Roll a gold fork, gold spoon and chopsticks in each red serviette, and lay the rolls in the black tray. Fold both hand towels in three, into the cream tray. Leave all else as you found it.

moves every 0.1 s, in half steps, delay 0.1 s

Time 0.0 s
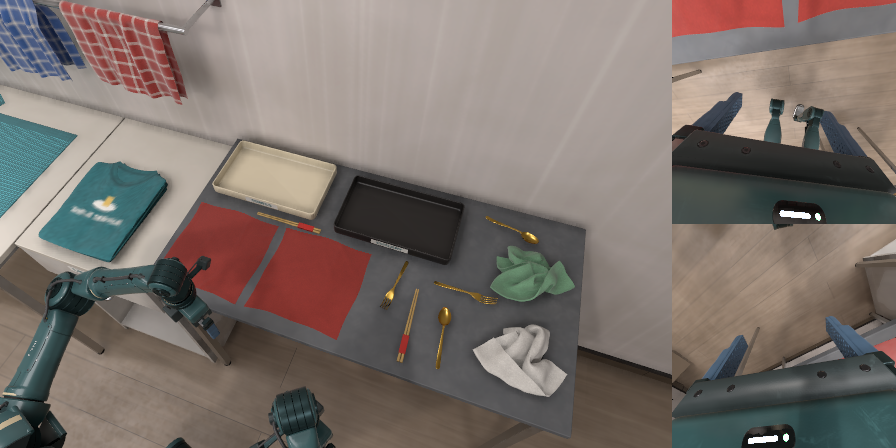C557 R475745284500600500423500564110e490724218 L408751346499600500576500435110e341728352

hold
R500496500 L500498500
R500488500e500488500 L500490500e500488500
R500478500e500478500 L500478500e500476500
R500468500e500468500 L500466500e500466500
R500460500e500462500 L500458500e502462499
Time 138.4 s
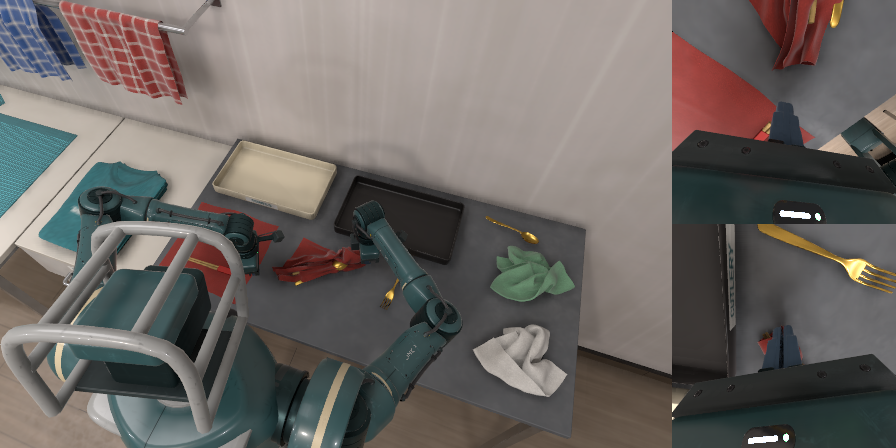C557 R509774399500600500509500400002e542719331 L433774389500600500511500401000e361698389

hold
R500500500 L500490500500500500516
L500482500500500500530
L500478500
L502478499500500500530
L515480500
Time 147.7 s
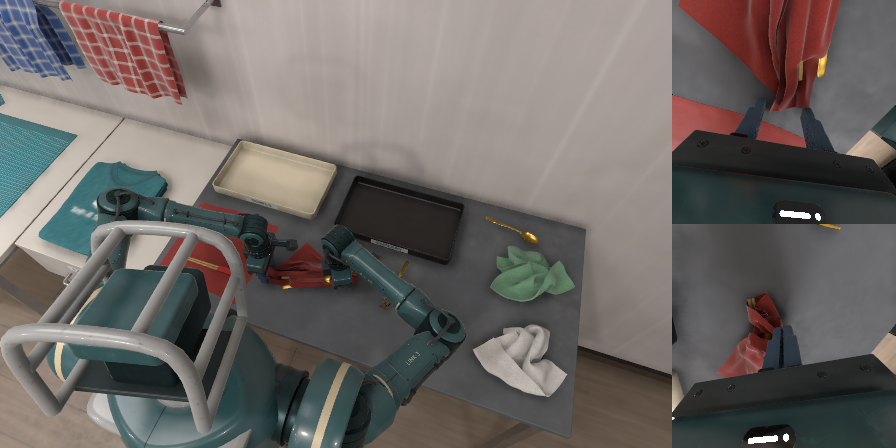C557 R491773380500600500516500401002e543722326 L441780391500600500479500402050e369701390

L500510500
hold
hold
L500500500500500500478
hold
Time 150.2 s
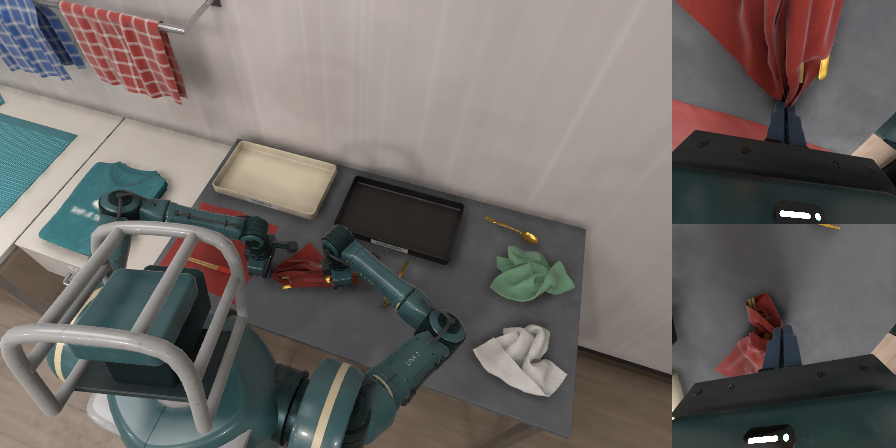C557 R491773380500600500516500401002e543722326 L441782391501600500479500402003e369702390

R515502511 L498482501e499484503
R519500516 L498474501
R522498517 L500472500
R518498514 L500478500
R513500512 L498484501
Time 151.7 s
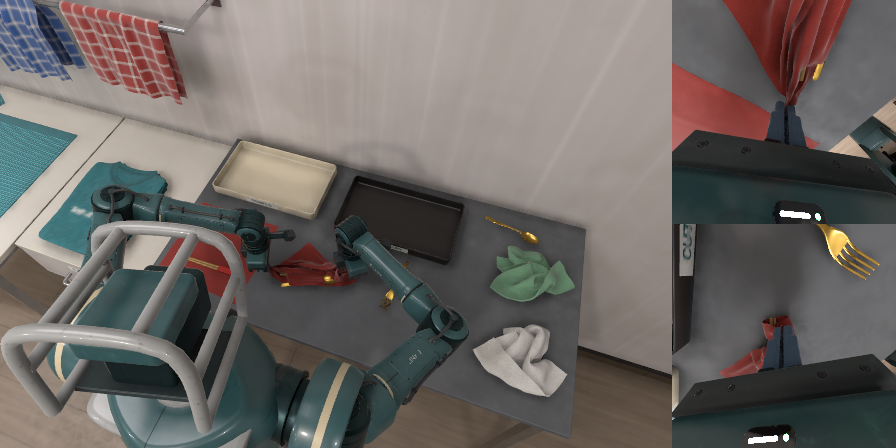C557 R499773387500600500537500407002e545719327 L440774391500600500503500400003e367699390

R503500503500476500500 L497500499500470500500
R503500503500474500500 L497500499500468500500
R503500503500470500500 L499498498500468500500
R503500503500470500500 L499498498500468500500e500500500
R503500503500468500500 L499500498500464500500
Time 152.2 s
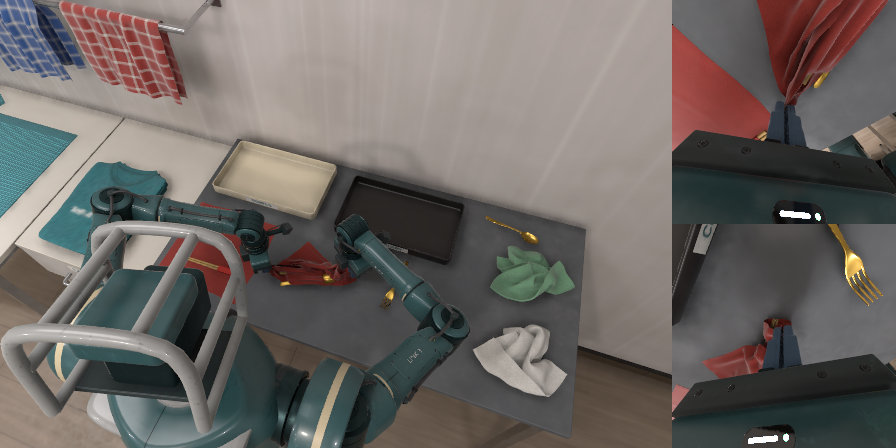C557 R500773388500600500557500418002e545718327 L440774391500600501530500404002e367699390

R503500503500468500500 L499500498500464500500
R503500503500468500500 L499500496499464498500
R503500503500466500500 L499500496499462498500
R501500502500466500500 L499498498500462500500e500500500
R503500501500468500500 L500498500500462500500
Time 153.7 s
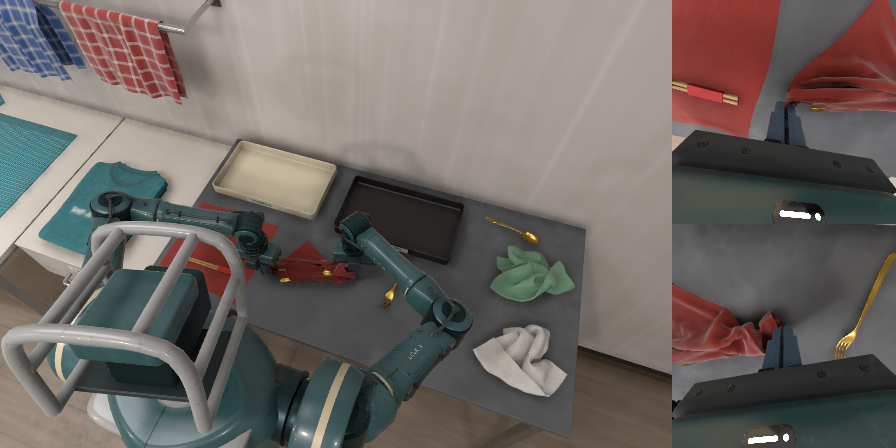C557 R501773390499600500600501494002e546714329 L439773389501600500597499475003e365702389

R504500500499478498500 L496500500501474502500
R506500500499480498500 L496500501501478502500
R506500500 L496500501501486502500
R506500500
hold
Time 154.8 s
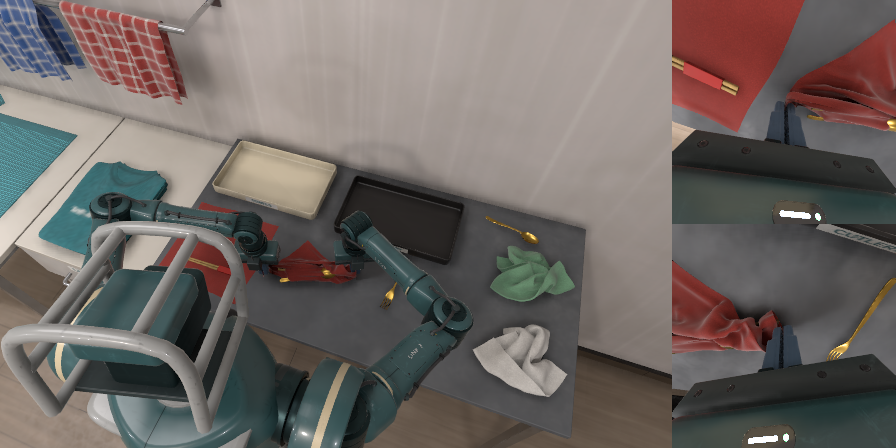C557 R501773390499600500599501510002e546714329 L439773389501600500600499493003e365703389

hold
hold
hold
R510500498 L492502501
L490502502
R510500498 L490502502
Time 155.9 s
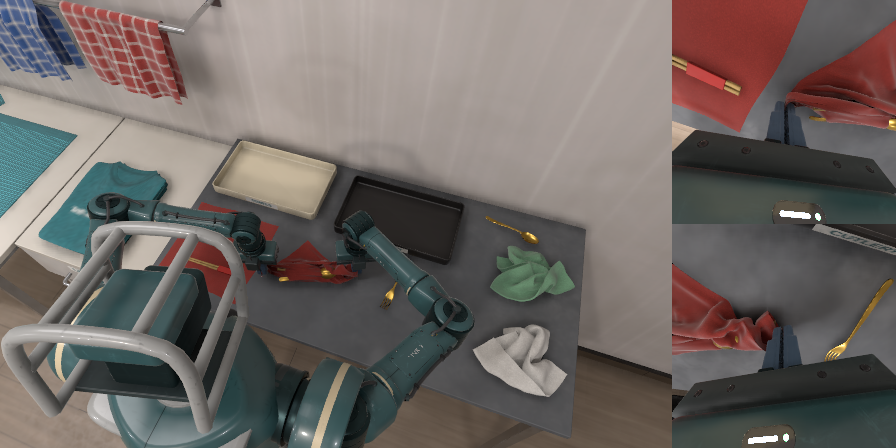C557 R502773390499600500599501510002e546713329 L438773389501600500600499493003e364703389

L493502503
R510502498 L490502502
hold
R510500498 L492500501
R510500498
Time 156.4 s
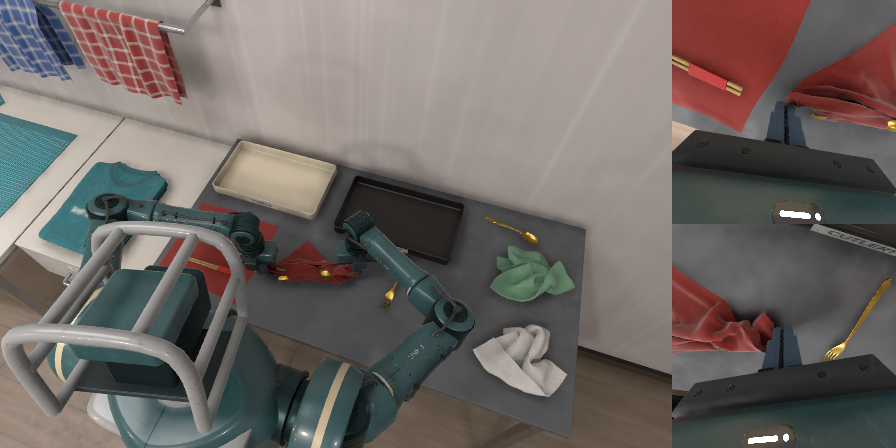C557 R503773390499600500599501510002e546713328 L438773389501600500600499493003e363703389

hold
hold
R510502498 L493502503
L490502502
R512500497 L488502503
R512500497
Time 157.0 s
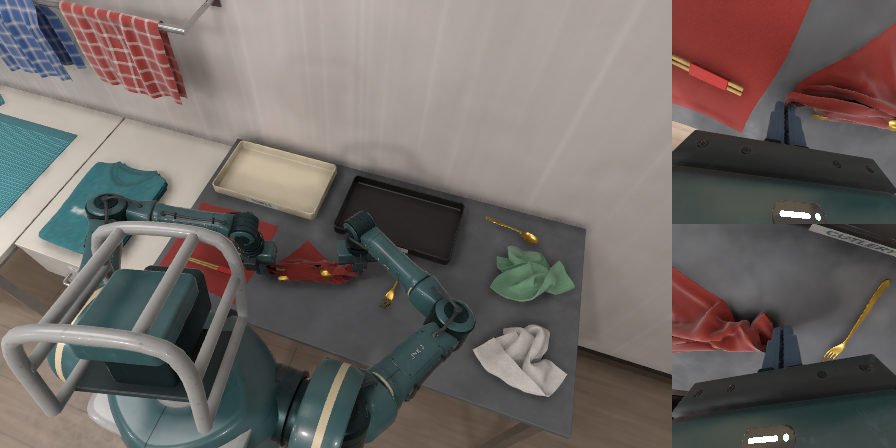C557 R503773390499600500599501510003e547713328 L437773389501600500600499493003e362703388

L490500502
hold
hold
hold
R513502499 L491502504
L488502503
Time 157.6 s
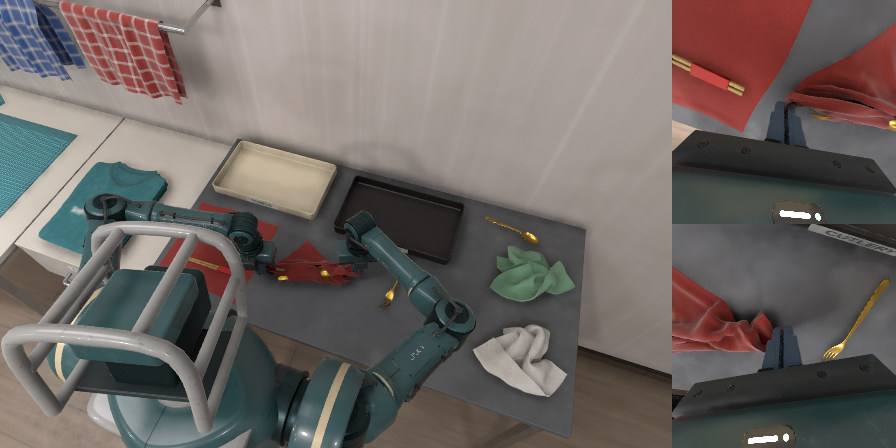C557 R503773390498600500599502510003e547713328 L437773389502600500600499492003e362703388

R514500499
R514500499 L488502503
L488502503
hold
hold
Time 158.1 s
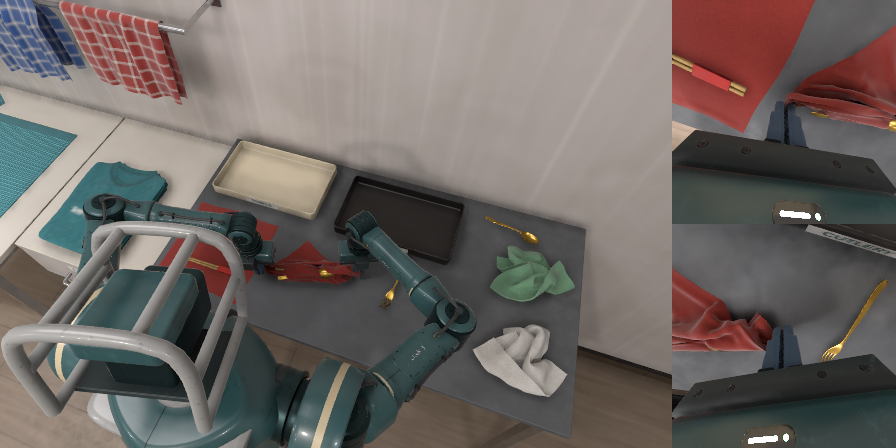C557 R504773390498600500599502510002e547713328 L436773389501600500600499493003e361703388

hold
hold
hold
hold
hold
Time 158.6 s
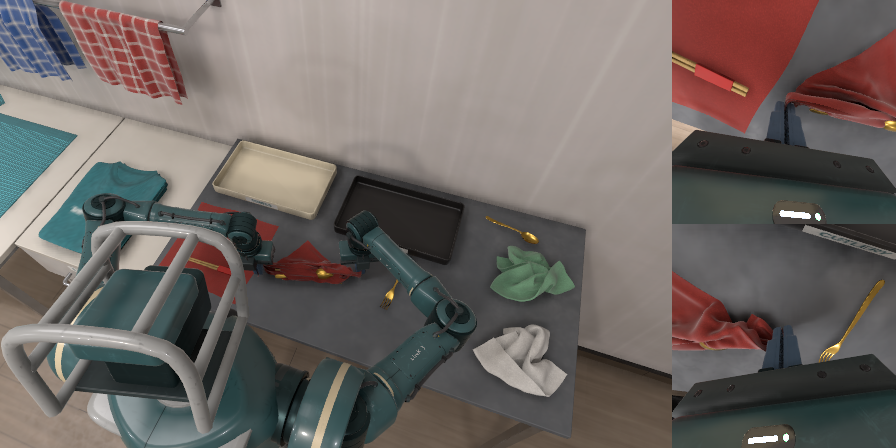C557 R505773390499600500599501510002e547713328 L436773389501600500600499493003e361703388

hold
hold
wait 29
R507502497 L494500500
R508502499 L492500501
R508500499 L492500501
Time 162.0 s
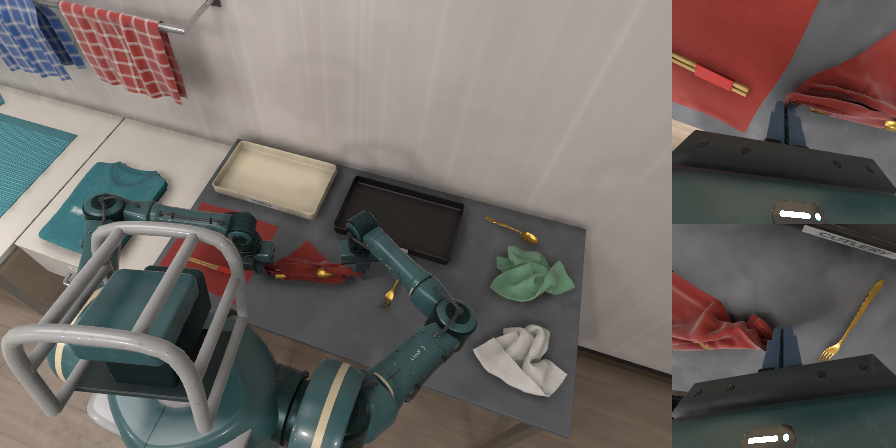C557 R505773390499600500599501510002e547713328 L435773389501600500600499493003e361703388

R508500499 L492500501
R508500499
hold
hold
R508500499 L492502501
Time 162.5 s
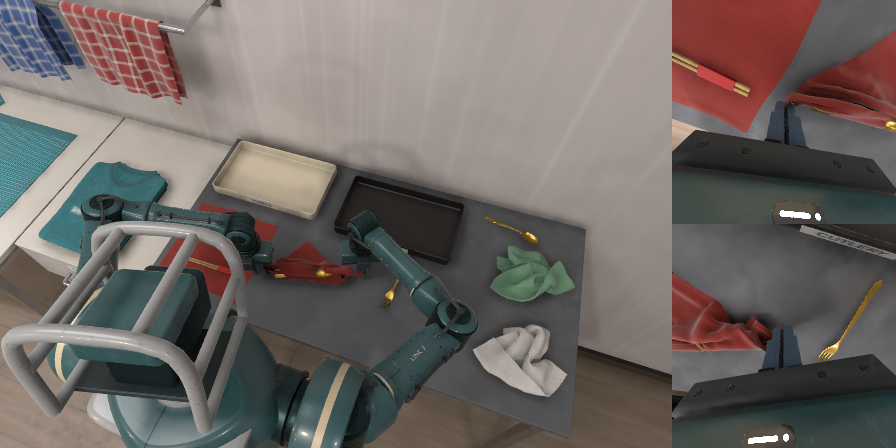C557 R505773390499600500599501510002e548713327 L435773389501600500600499493003e361703388

R510500498
R513500499 L490502502
L490500502
hold
hold
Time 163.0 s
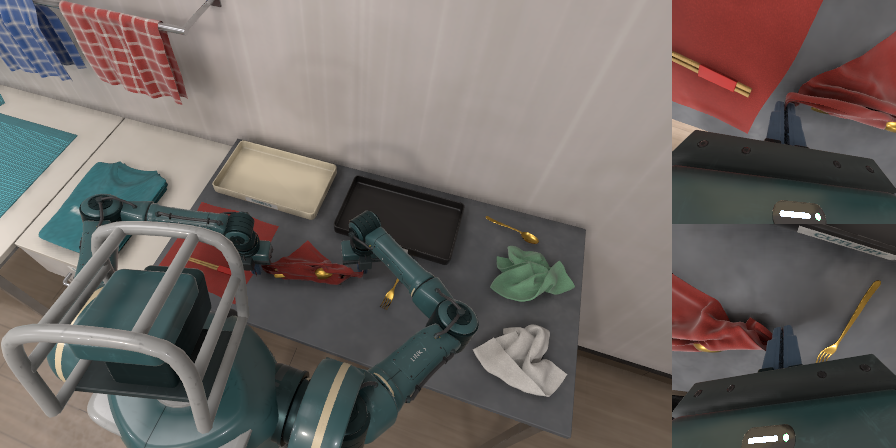C557 R506773390499600500599501510002e548713327 L434773389501600500600499493003e360703388

hold
R510502498 L492502501
L490502502
R510500498
R511500500 L492500501
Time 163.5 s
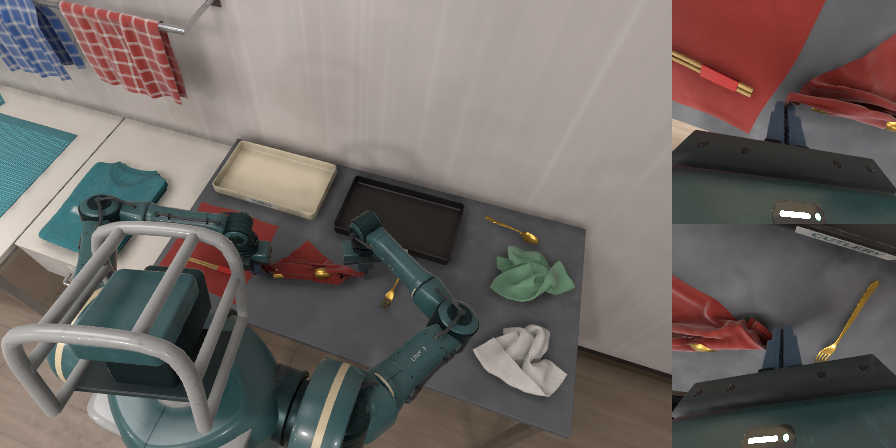C557 R507773390499600500599501510002e548713327 L433773389501600501600499493003e359703387

R511500500 L492500501
hold
hold
R510502498 L492502501
R512502497 L490502502
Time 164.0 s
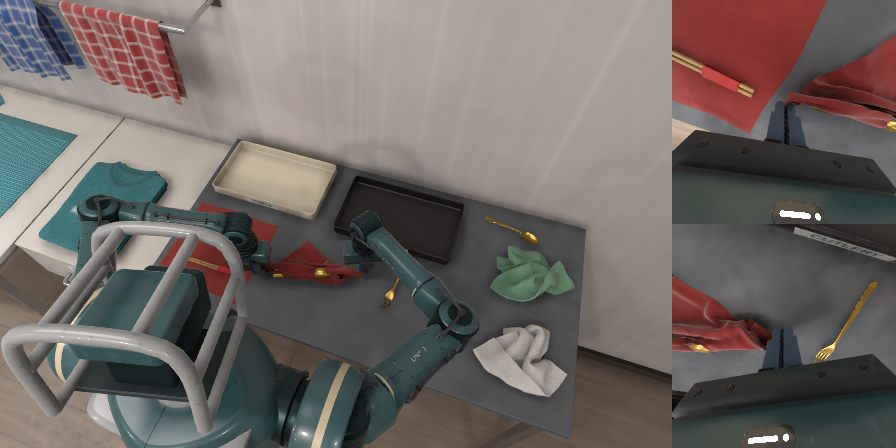C557 R507773390499600500599501510002e548713327 L433773389501600500600499493003e359703387

R514500499 L488500503
L488500503
hold
hold
R514502499 L489502500
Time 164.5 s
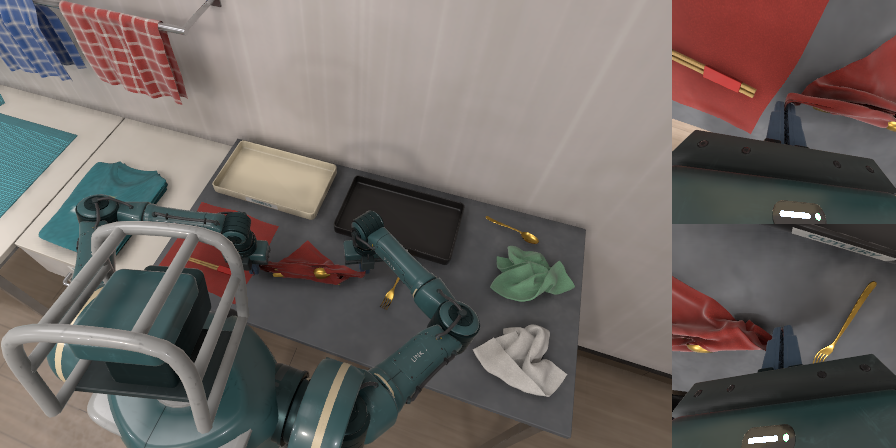C557 R508773390498600500599502510003e548713327 L433773389502600500600498492003e358703387

L487502501
R516502498 L486502501
R516500498
hold
L488502503
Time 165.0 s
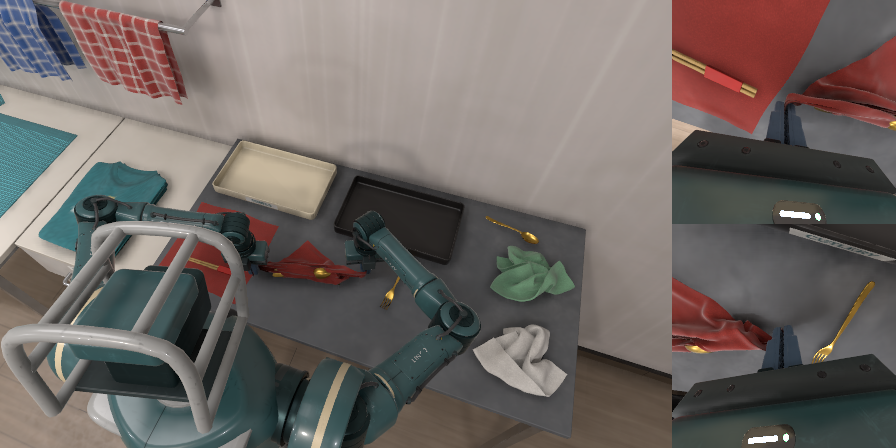C557 R508773390498600500599502510003e549713326 L432773389502600501600498492003e357703387

R514500499500500496500
hold
hold
R509502501 L494502500
R504502500 L498502501
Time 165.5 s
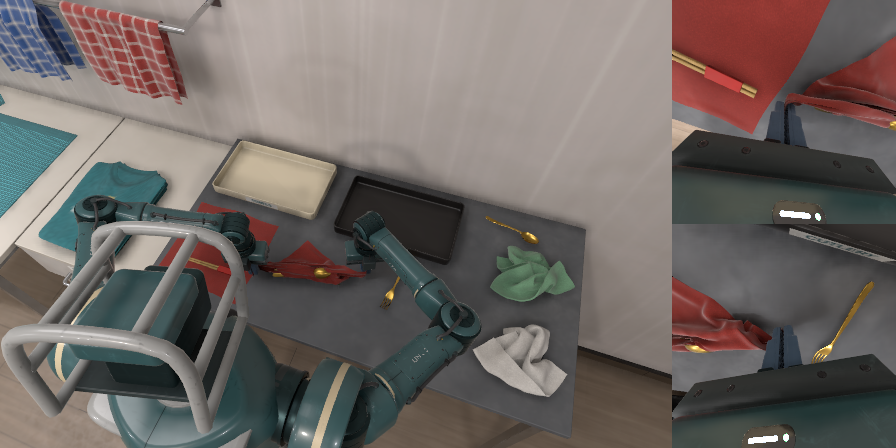C557 R508773390498600500599502510003e549713326 L432773389502600501600498492003e357703387

R501502502 L503502501
R497500503 L506500500
R493500503 L510500498e513494506
R491500504 L510500498
R490500506500504500500 L507500497500504500500
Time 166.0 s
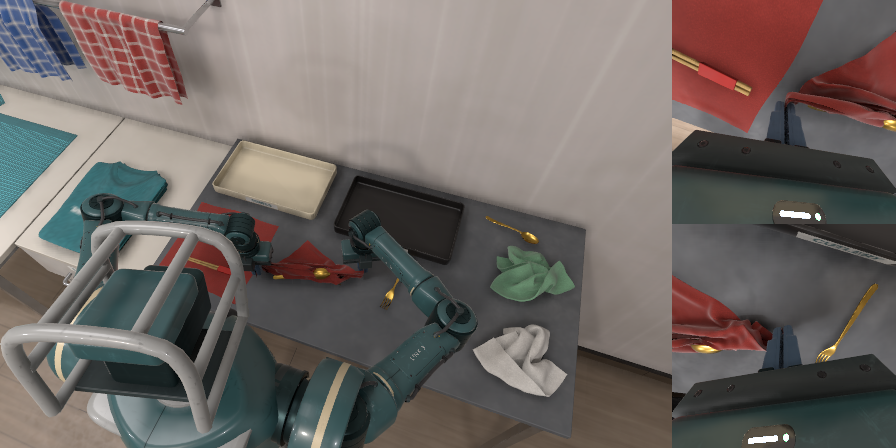C557 R506773391500600500599500510002e547713328 L435773388500600501600500493002e361702388

R487500511500510500500 L506500493500510500500
R488498518500516500500 L505498490500516500500
R490496523500522500500 L502498488500522500500
R491494525500528500500 L501498487500528500500
R490494530500532500500 L501498487500532500500
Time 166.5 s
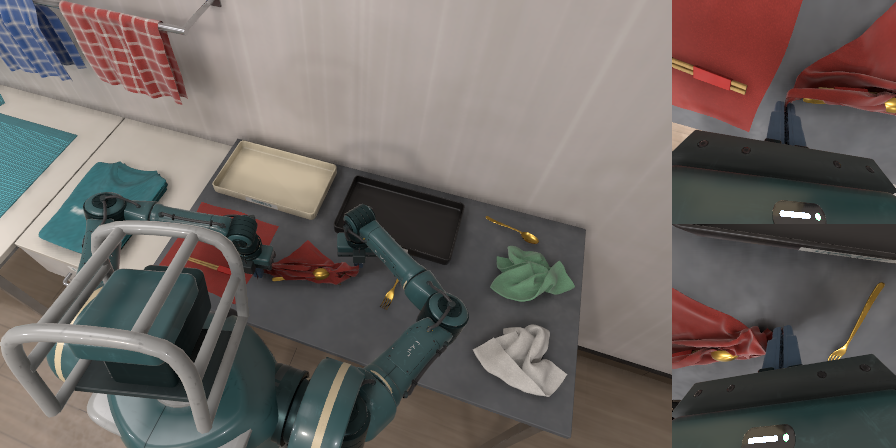C557 R503773395499600500600501496002e544713331 L436773386500600500598500479002e362702388

R493494531502534499500 L500498485500534500500
R492494529502534499500 L500498485500534500500
R494494528502534499500 L499496487500534500500
R495496526500534500500 L499496487500534500500
R495496521500530500500 L498498490500530500500e505490502
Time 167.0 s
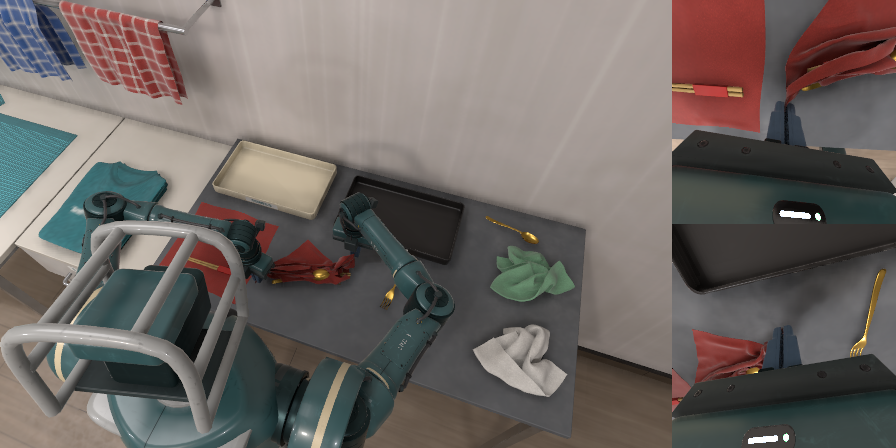C557 R501771403500600500594500465002e538713336 L436772382501600501586500449002e362702389

R496496517500524500500 L499500492500524500500
R497498510502514499500 L500498496498514501500
hold
R500502500500500500500 L500500500
hold
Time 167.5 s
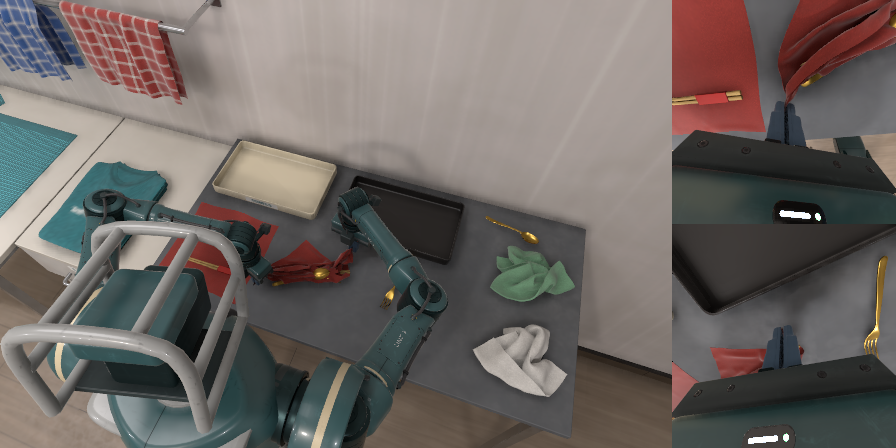C557 R500771406500600500587500451002e535713339 L436772381500600500578499437002e363700389

hold
R500500500500502500500
R502508499500508500500
R503516501500516500500
R504522500500520500500
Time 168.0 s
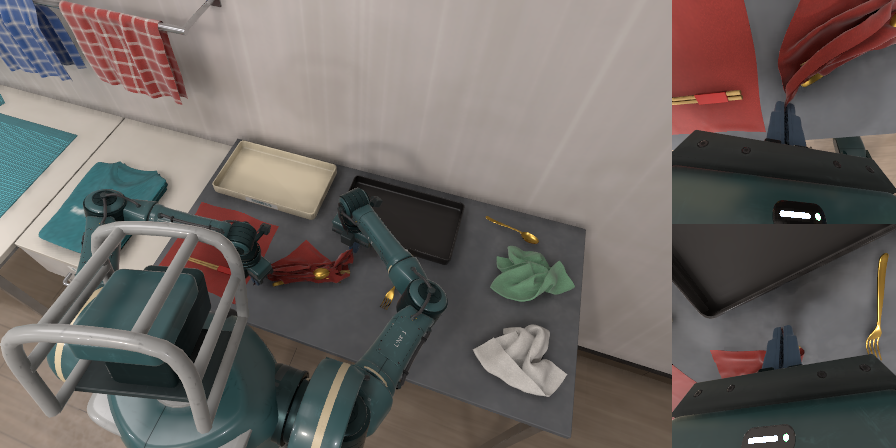C557 R501772406500600500585500448002e534713339 L436772381500600500578499437002e363700389

R505522502500518500500
R505522502500518500500
R504518500500516500500
R502510499
L500500500502502499500
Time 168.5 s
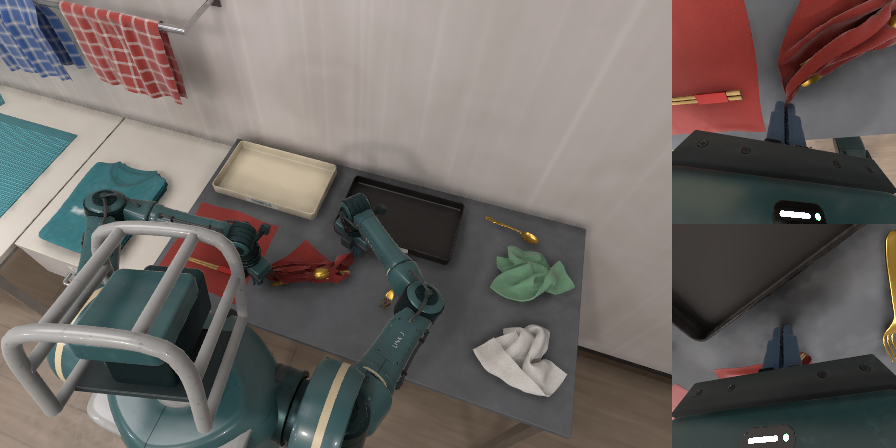C557 R502778406500600500576500435002e533716338 L436772381500600500578499437002e363700389

R500500500500502500500
L500500500500500500500
hold
R500500500500500500523
hold
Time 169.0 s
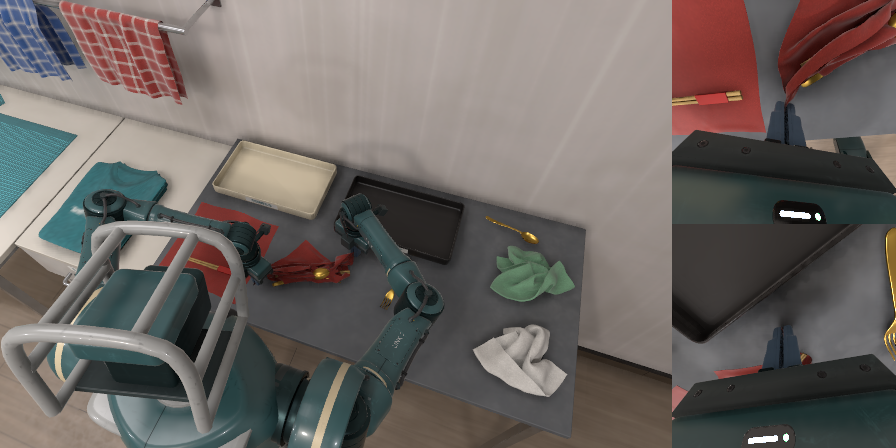C557 R502778406500600500575500434003e533716338 L436772381501600500578500437002e362700389

hold
hold
hold
hold
hold
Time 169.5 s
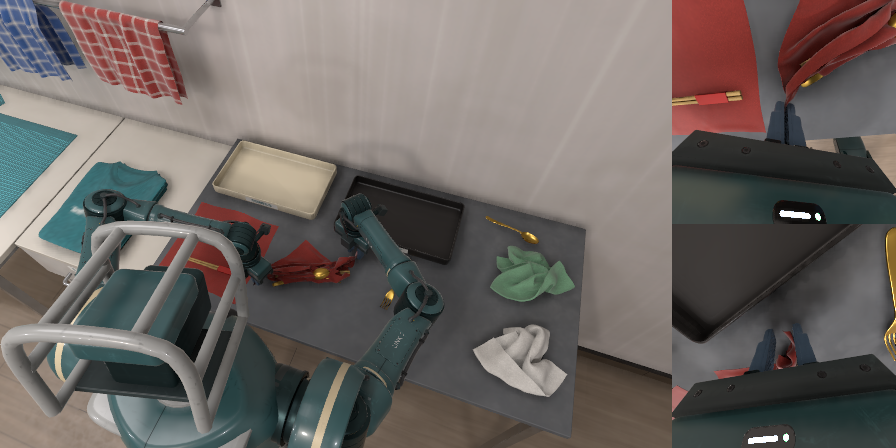C557 R502778406500600500575500434025e533716338 L436772381501600500578500437002e363700389

hold
R500480500500508500500
R500462500500518500500
R500456500500522500500
R497462499500524500503
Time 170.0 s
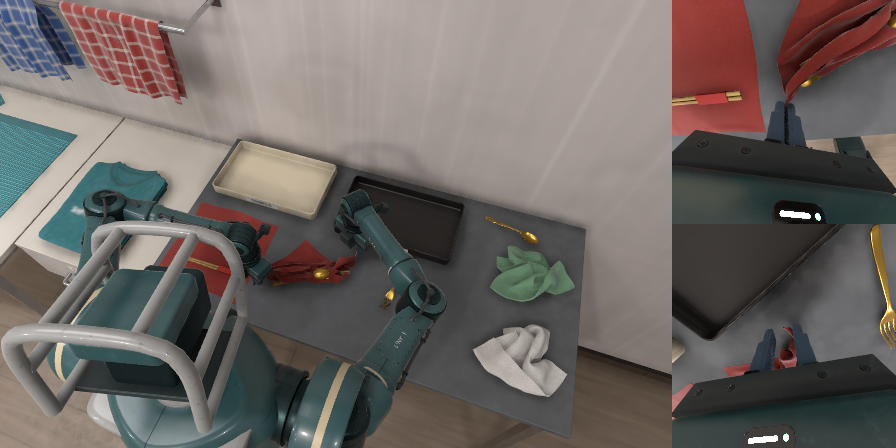C557 R502772406500600500569500428025e534714338 L436772381501600500578500437002e363700389

R491470495500526500500
R482480486500528500506
R468484474500530500500
R456488466500532500509
R450490461500532500500
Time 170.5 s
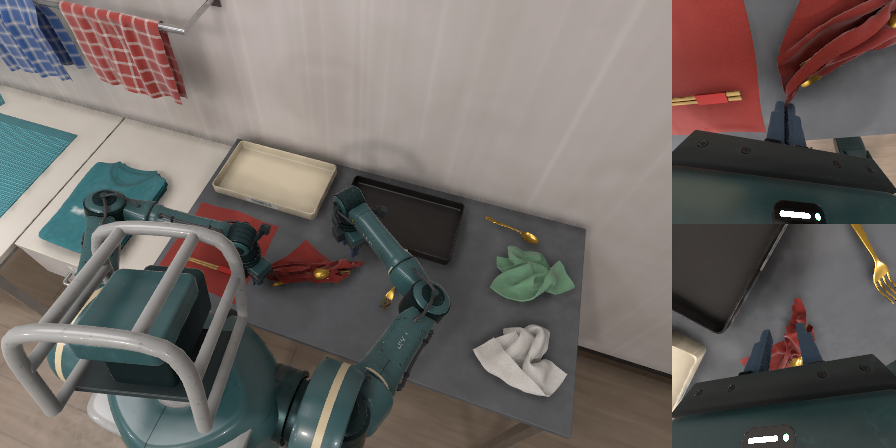C557 R496765402500600500548500412038e536713338 L436772381501600500578500437002e363700389

R450490460500532500507
R456492464500530500500
R466494473498526501500
R482498486498514501500
R494500496
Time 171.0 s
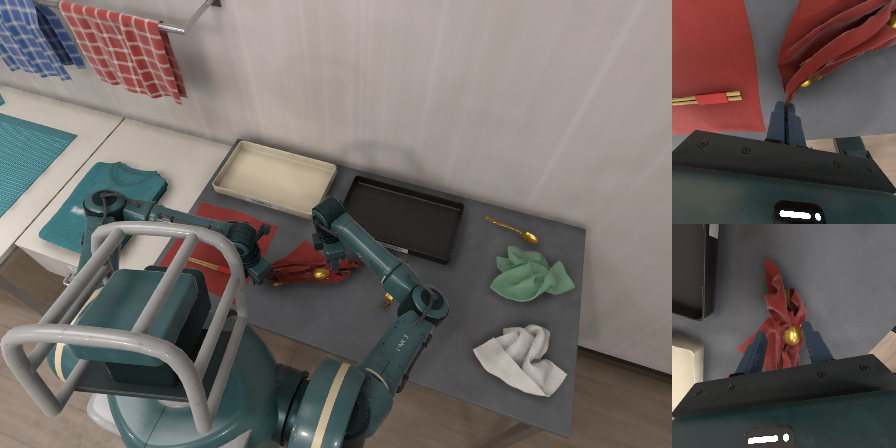C557 R485763393500600500523500403049e535716337 L436772381501600500578500437002e363700389

hold
R500500500
hold
hold
hold
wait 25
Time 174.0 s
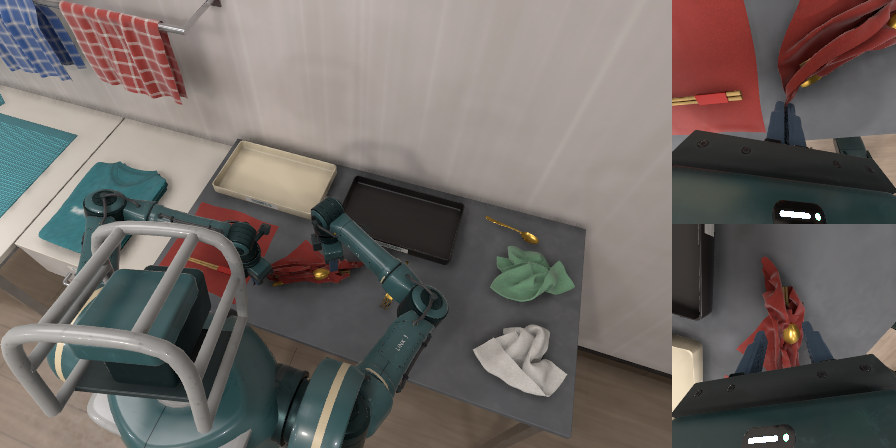C557 R485763393500600500523500403049e535716337 L436772381501600500578500437002e363700389

hold
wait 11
R485510495500510500497
R472520489500518500494
R464526484500520500500
R461528483500520500500
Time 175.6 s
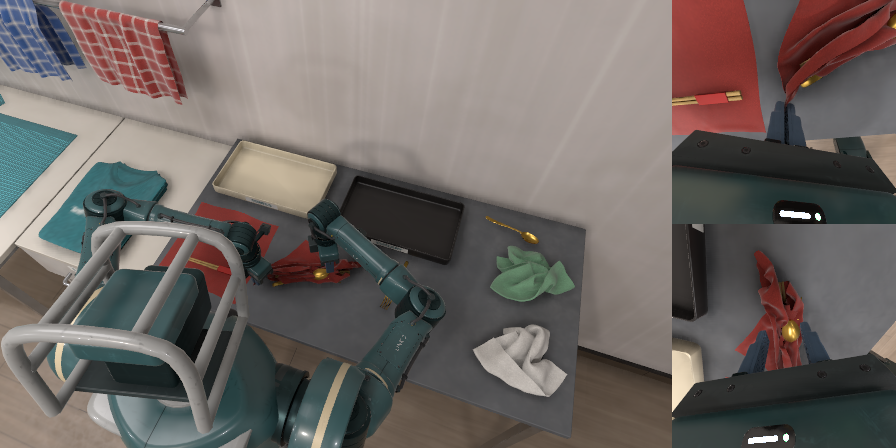C557 R482765392500600500516500401043e534718337 L436772381501600500578500437002e363700389

R467530487500516500500
R477528490500510500500
R488526496
R497524499
R500522500
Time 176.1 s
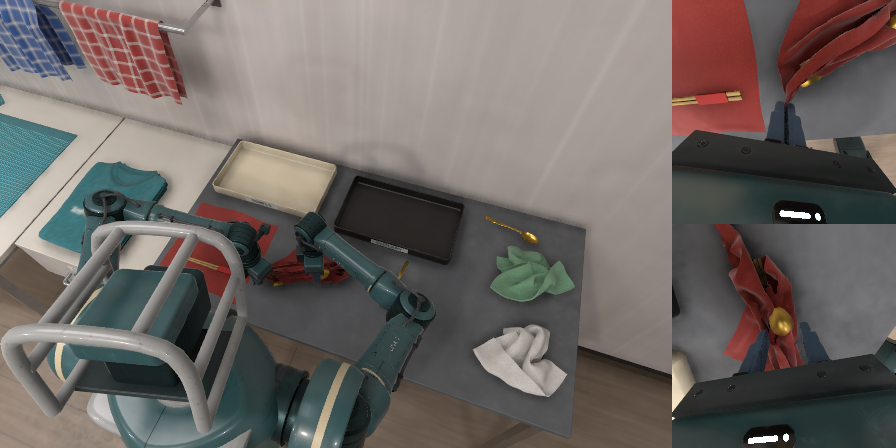C557 R475773389500600499504499400043e529723337 L436772381501600500578500437002e363700389

R502520499
R500518500
R500514500
hold
R500502500
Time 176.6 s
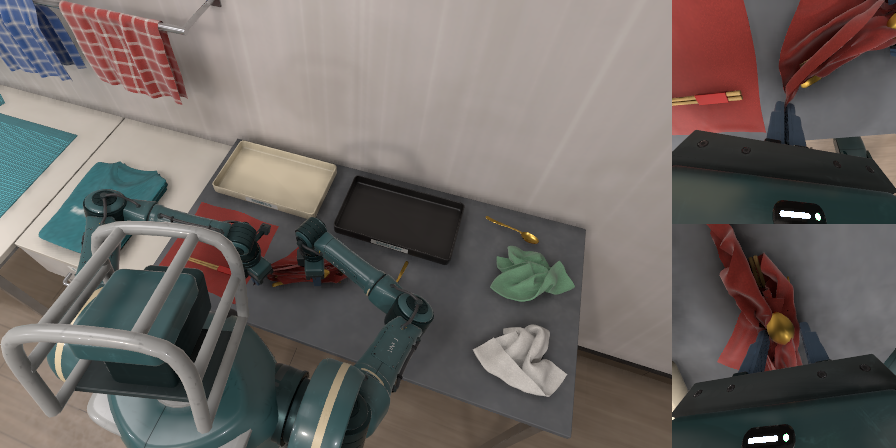C557 R475778389500600499504499400043e529725336 L436772381501600500578500437002e363700389

R500500500500500500497
hold
hold
hold
hold
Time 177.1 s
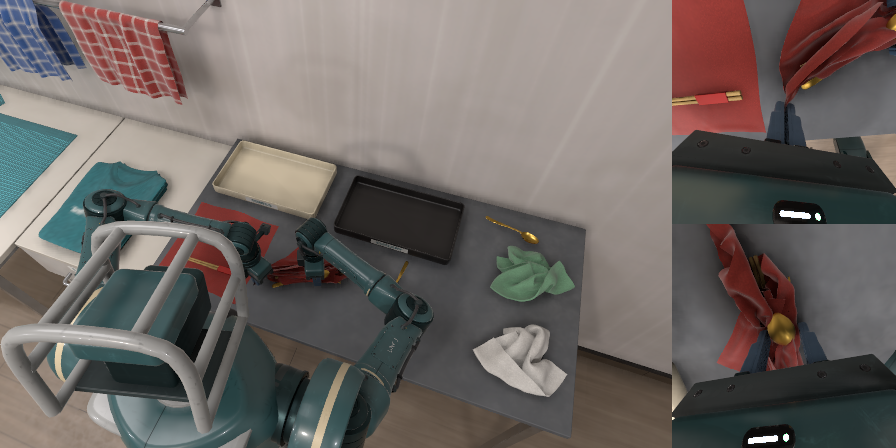C557 R475778389500600499504499400040e529725336 L436772381501600500578500437002e363700389

R500502500
R500504500
R500506500
R500506500
hold
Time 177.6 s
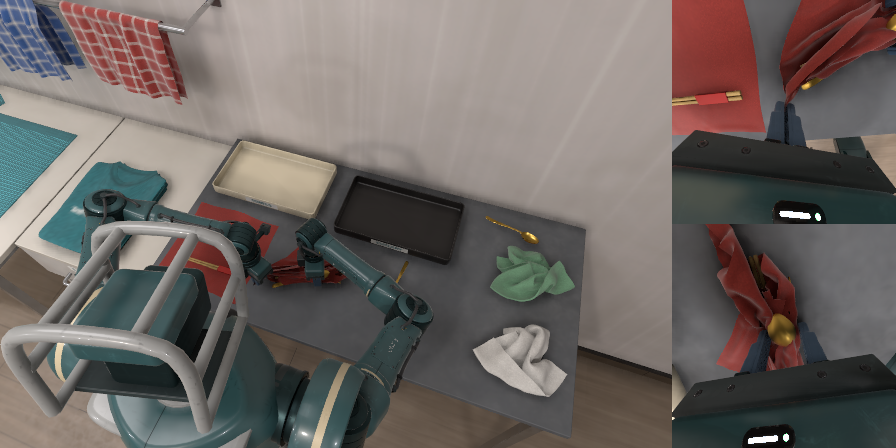C557 R475779389500600499504499400040e529725336 L436772381501600500578500437002e363700389

hold
hold
R500500500500502500490
R500500500500502500490
R500500500500500500490
R500500500500498500490
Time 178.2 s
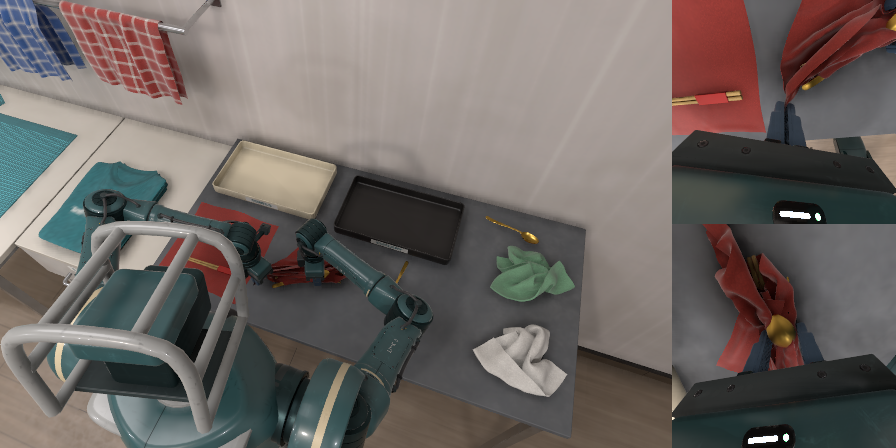C557 R475779389500600499503499400033e529725336 L436772381501600500578500437002e363700389

R500500500500500500490
R500500500500500500490
hold
hold
hold
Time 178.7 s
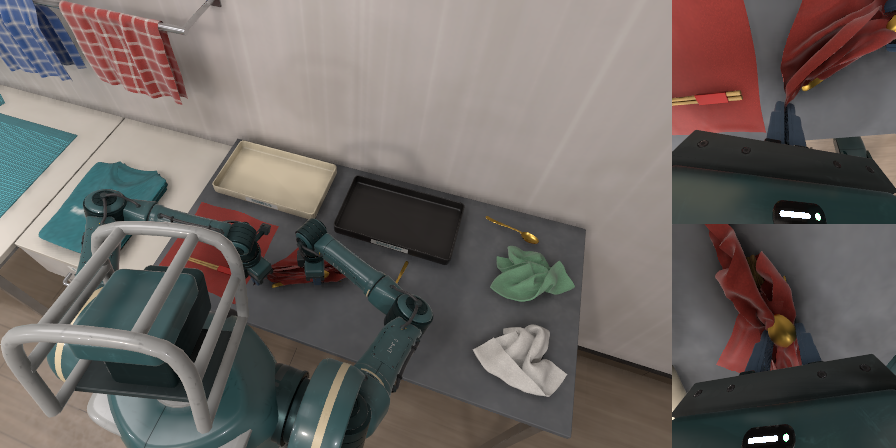C557 R475779389500600500503500400032e529725336 L436772381501600500578500437002e363700389

R502496499 L500500500500486500500
R504492500500498500500 L500502500500472500500
R505488502500496500500 L500502500500466500500
R505488502 L500502500500464500500
R507486502500498500500 L500502500500466500500
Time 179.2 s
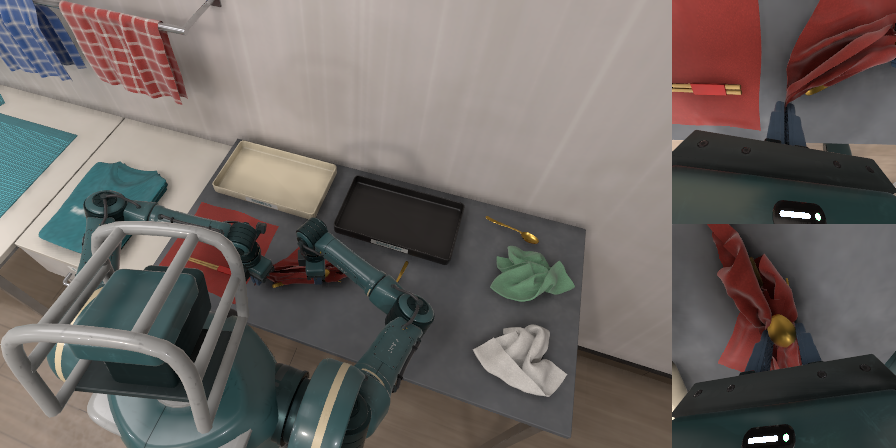C557 R476778389500600500505500400032e529725336 L436772381500600500587500451002e362701389

R507486502500498500500 L500502500500466500500
R507486502500496500500 L500502500500468500500
R507488502 L500504500500468500500
R504488500500498500500 L500504500500470500500
R503492501 L500502500500474500500
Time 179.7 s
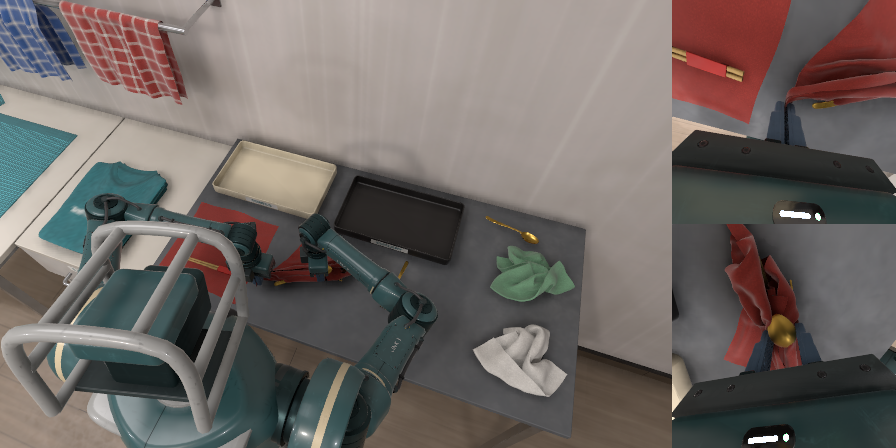C557 R477774389500600500508500400032e531723336 L436773381500600500598500481002e362703388

R503494501
L497500499500496500500
hold
hold
R504500500
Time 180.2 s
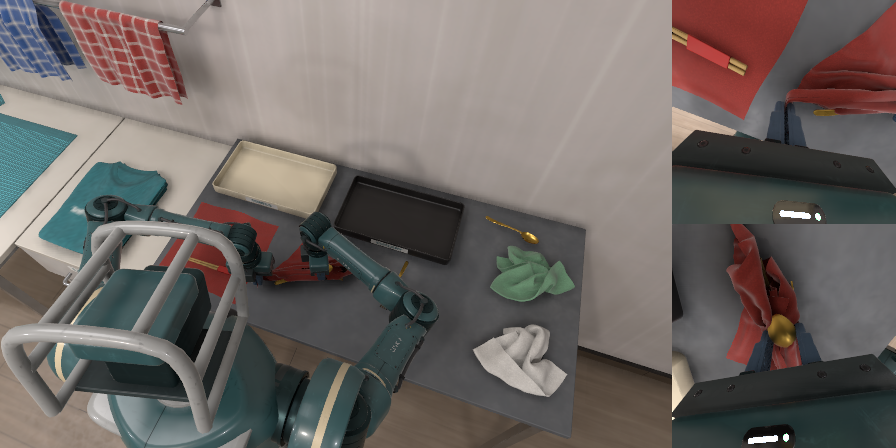C557 R478773389500600500508500400032e531722336 L436773381501600501600499493002e362704388

R509500501
R512500502
R512500502
hold
hold
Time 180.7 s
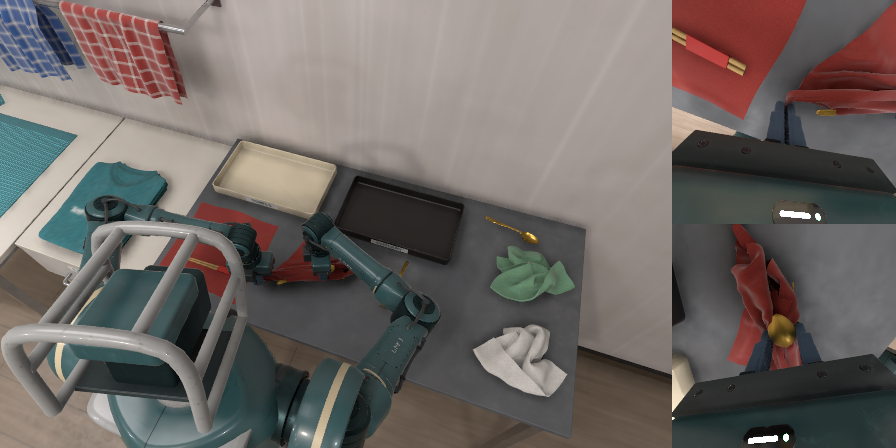C557 R479773390499600500509500400032e532722336 L436773381501600501600499492002e362704388

hold
R510500503
R514500503
R514498503
R514498503
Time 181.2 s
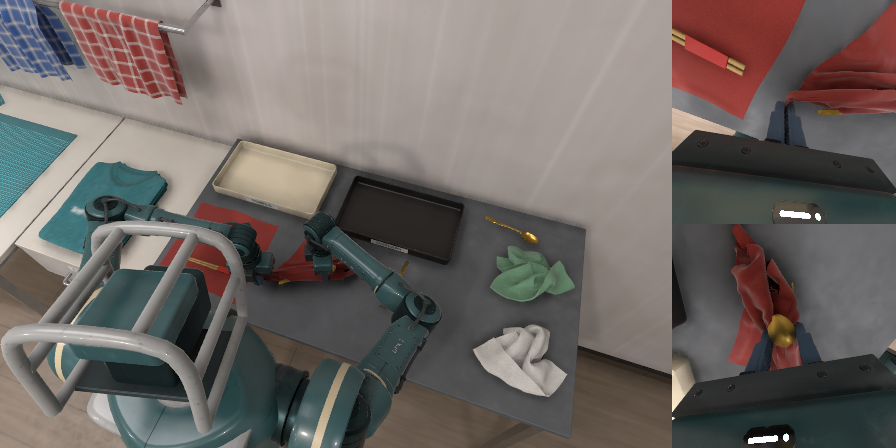C557 R480773390499600500509500400032e532722336 L437773381502600501600499492003e362704388

hold
R512500502
L494502500
hold
hold
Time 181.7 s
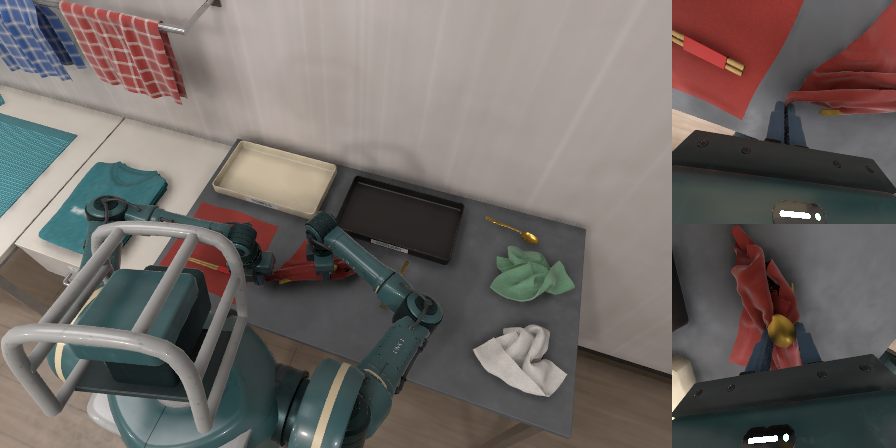C557 R481773390499600500509500400032e533722335 L437773381502600501600498492003e362704388

R512500502
R516500502
R519500503
R519500505
R517500504
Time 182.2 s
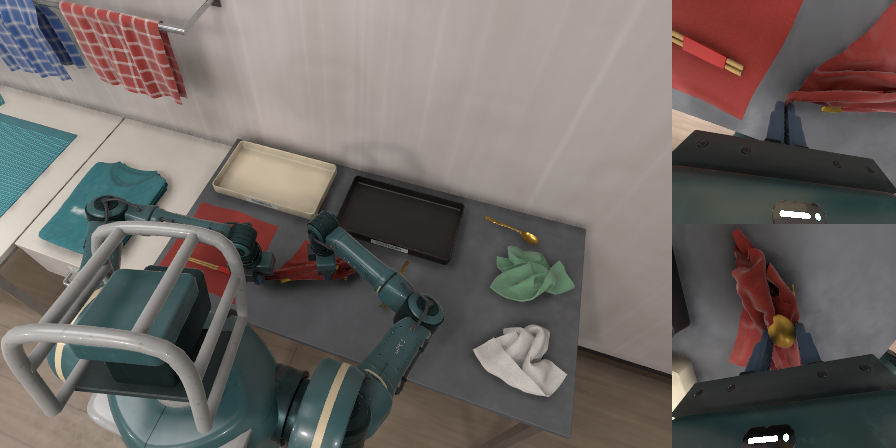C557 R482773390499600500509500400032e534722335 L437773381502600501600498492003e362704388

hold
R502500499500500500477
R500500500
hold
hold
